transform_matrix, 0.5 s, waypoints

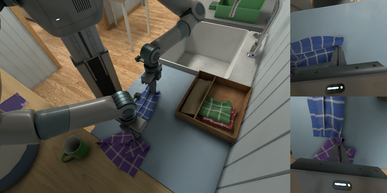R 528 -29 26, 0 1 -100, 92 39 0, 8. L 365 185 13, 2 -2 -100, -42 91 -3, 2. Base. Camera 802 -78 669, -54 25 -81, 55 83 -11
right matrix: -0.388 0.922 0.001 0.528 0.922 0.388 0.008 -0.029 0.007 0.004 -1.000 0.026; gripper: 0.008
left matrix: -0.907 -0.420 0.019 0.365 -0.421 0.907 -0.025 0.185 -0.007 -0.030 -1.000 0.013; gripper: 0.002
base: 0.000 0.000 0.000

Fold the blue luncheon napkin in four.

right matrix: -0.388 0.922 0.001 0.528 0.922 0.388 0.008 -0.028 0.007 0.004 -1.000 0.026; gripper: 0.000
left matrix: -0.908 -0.419 0.016 0.366 -0.419 0.908 -0.023 0.185 -0.005 -0.028 -1.000 0.012; gripper: 0.001
